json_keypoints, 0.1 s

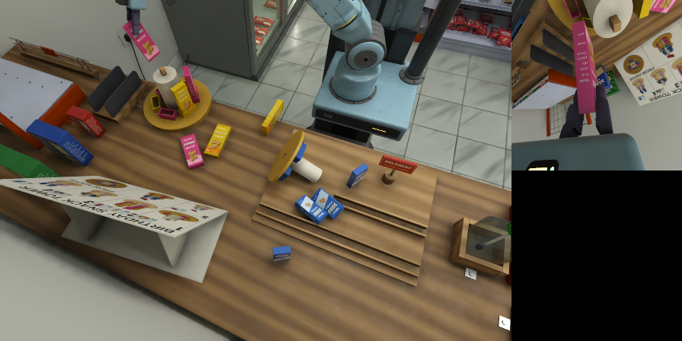R 370 -582 1112, 50 -7 -86, 39 91 15, 16. Base. Camera 887 39 1604, -42 -25 -87, -40 92 -7
{"arm": {"points": [310.1, -573.3, 1215.0, 363.4, -598.5, 1108.9, 377.4, -565.6, 1114.3]}, "base": [0.0, 0.0, 0.000]}

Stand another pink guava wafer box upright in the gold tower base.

{"arm": {"points": [307.1, -582.5, 1190.8, 366.8, -605.5, 1088.8, 375.4, -587.7, 1091.8]}, "base": [0.0, 0.1, 0.000]}
